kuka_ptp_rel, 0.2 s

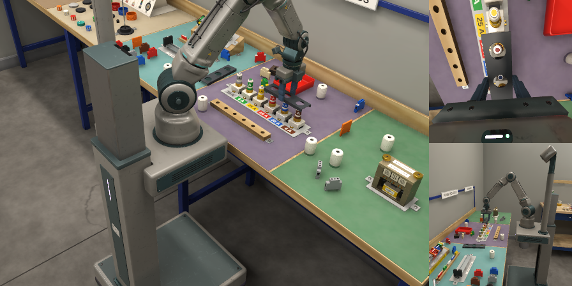R joints 31 29 27 115 -19 40 -82, 508 -72 110, 1 1 -100, 100 0 1, 51. Torso joints 530. Base. Camera -608 -948 968, 52 59 -62, 77 -64 3

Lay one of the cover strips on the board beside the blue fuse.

PTP_REL {A1 -1.55, A2 2.33, A3 -1.65, A4 0.94, A5 -2.15, A6 -3.60, A7 1.42}
GRIP(41.0)
